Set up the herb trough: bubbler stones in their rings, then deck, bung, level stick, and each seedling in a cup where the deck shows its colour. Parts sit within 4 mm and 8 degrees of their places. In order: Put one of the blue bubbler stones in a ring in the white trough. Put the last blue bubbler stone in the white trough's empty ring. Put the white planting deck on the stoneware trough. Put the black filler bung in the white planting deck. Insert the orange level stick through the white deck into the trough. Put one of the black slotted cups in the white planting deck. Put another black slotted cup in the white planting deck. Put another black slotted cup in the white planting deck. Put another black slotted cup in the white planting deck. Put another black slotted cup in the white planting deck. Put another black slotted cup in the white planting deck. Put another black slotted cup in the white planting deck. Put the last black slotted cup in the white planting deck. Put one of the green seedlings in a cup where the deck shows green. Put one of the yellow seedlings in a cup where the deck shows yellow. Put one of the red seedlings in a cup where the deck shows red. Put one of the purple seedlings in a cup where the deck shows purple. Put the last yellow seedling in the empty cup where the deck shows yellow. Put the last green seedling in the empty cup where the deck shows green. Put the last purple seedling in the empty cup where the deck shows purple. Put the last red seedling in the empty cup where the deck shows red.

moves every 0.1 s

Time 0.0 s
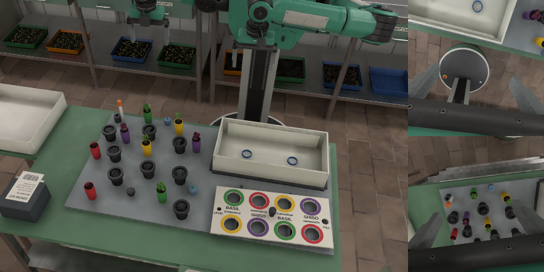C546 R452690545500600500599500487110e408656624 L540693515500600499401500513110e632653518

R501499501 L501499501
B502500505
B508499519
B516497536
L503501497 B523497551
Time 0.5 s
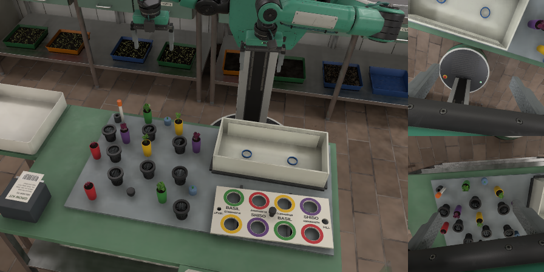C546 R458689532500600499600500495110e409656612 L548692509501600499400501505110e638653519

R502500497 B526497559
B527497561
B525497557
B521497549
B514498533
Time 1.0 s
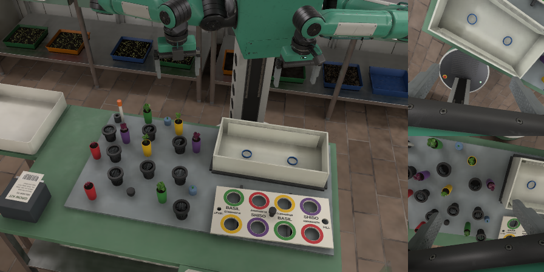C546 R481690497500600500599500516110e415656564 L574693494500600499401500484110e660653523

B507499516
hold
hold
hold
hold
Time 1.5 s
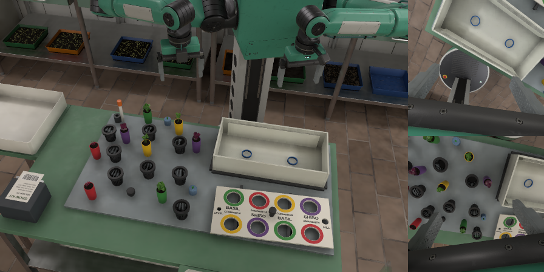C546 R482690496500600500599500517110e417656558 L575692494501600499402501483110e662653524

hold
hold
hold
hold
hold
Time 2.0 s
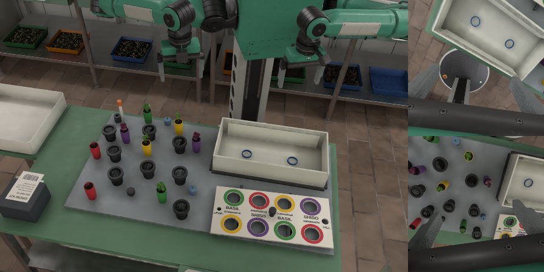C546 R482690495500600500599500517110e417656558 L575693493501600499402500482110e662653524

R500496504500501500500 L510499505
R498495507500502500500e498507500 L521500510
R495503513500504500500e493520503 L529499514
R492515518500506500460e490529507 L534499517
R488525523500508500460e488539512 L535499518
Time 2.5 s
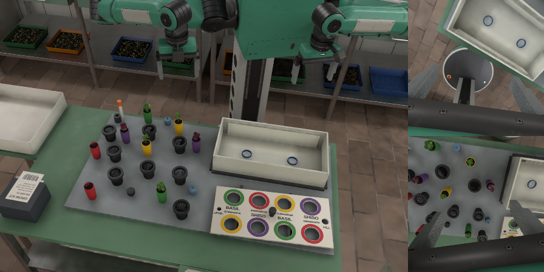C546 R479693501500600500600500509091e414664561 L589693500500600499402500482110e674654528

R485532527500510501460e486548518 L535500518
R483537529500511501461 L535499517
R484539529500511500500 L536499517
R486540528500510500500 L536499517
R487542526500509500500 L536500517
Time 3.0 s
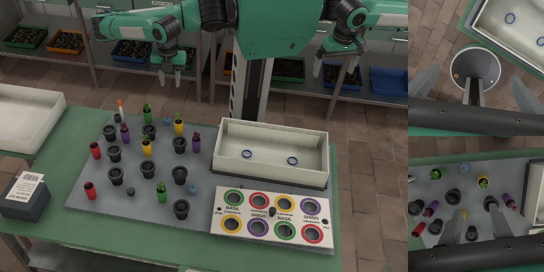C546 R470715516500600499599500489041e408691575 L608693508500600499402500483110e692657539

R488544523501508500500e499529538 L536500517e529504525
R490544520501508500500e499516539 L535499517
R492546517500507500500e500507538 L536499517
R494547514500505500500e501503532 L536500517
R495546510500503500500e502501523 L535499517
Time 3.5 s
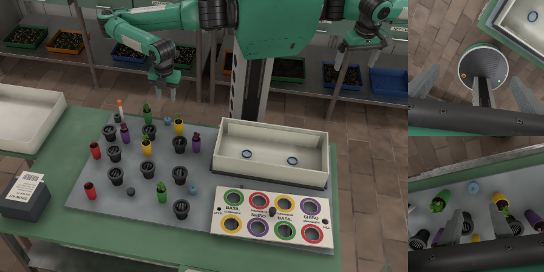C546 R464741525500600500597500477041e408701597 L627693518500600499402500483110e708661555

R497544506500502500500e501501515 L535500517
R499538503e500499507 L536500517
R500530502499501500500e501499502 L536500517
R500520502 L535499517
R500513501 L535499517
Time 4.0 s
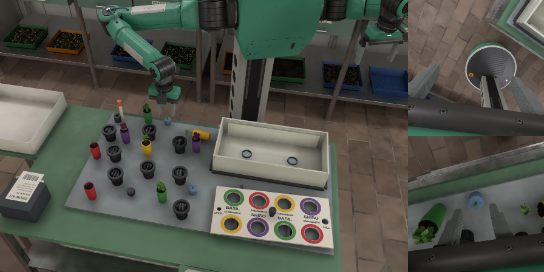C546 R463758527500600500597500475041e408701602 L645693526500600499402500483110e720666574

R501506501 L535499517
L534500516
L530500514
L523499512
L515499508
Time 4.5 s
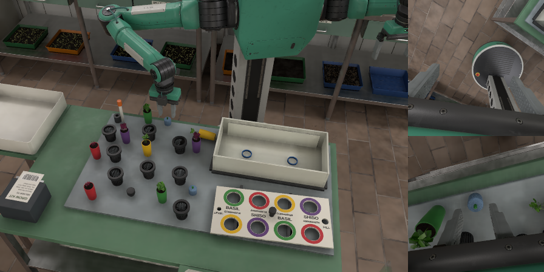C546 R464760527500600500597500475041e408700602 L663693534500600499402500483110e727672591

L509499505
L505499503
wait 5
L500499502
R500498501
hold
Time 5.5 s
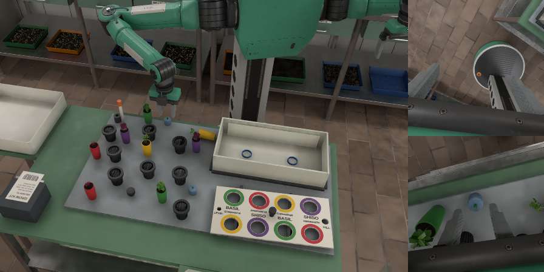C546 R464760527500600500597500475041e408700601 L664693535500600500402500483110e727673594

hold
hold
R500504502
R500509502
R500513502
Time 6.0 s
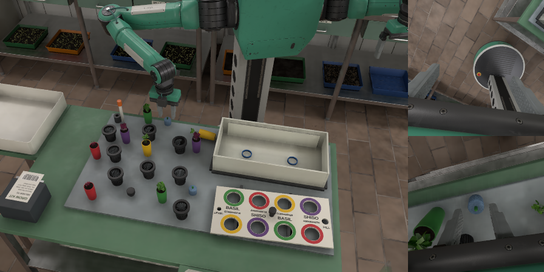C546 R463763527500600500597500475041e408700602 L664693535500600500402500483110e727673594

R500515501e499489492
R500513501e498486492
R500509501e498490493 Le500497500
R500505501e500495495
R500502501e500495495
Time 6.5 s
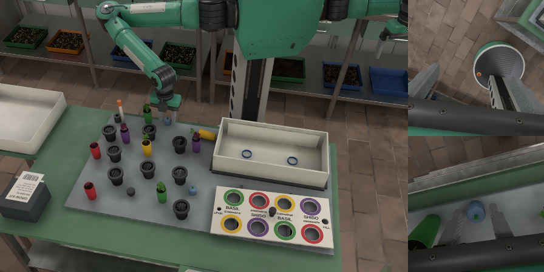C546 R463768527500600500597500475041e407695599 L664693535500600500402500483110e727672594

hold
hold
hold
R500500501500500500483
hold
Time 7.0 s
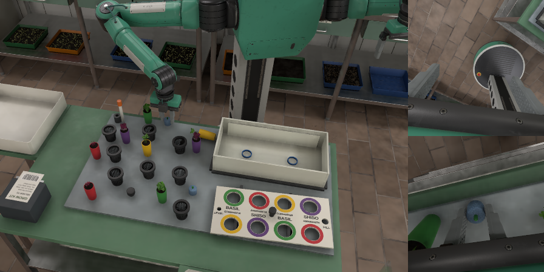C546 R464769527500600500597500475027e407694599 L664693535500600500402500483110e727672594

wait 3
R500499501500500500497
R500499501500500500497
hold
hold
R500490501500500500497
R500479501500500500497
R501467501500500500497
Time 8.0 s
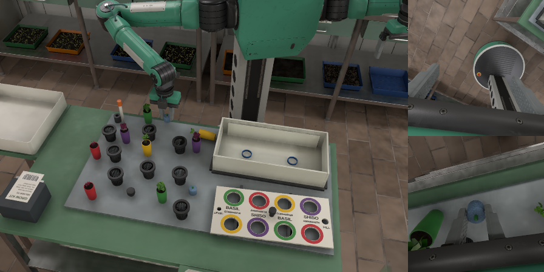C546 R463764527500600500597500475027e407694600 L664693535500600500402500483110e727672594

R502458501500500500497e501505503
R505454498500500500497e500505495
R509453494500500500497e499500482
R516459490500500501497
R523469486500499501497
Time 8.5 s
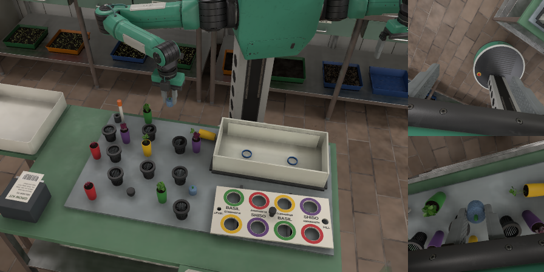C546 R469739523500600500597500475027e407695594 L664693535500600500402500483110e727672594

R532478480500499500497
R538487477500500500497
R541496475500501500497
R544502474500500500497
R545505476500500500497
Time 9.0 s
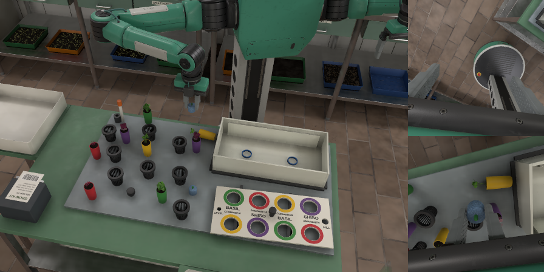C546 R491736509499600500597501476027e411682561 L664693535500600500402500483110e727672594

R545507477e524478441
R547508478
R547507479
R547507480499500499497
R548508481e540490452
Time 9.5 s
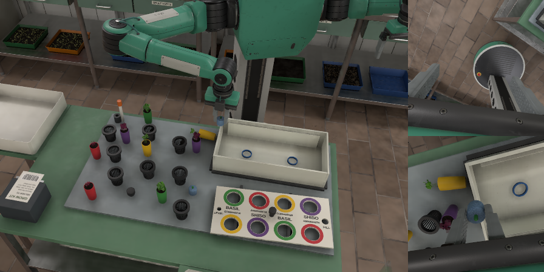C546 R518740497499600500597501475027e429673530 L664693535500600500402500483110e727672594

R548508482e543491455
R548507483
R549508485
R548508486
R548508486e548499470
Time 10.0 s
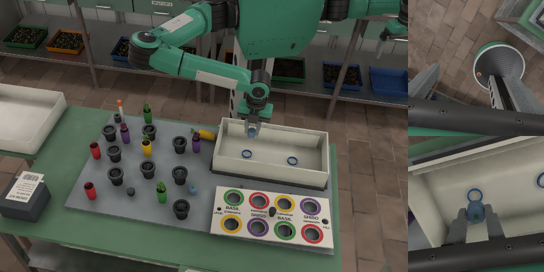C546 R545745488500600500597500475027e453671508 L665693535500600500402500483110e727672594

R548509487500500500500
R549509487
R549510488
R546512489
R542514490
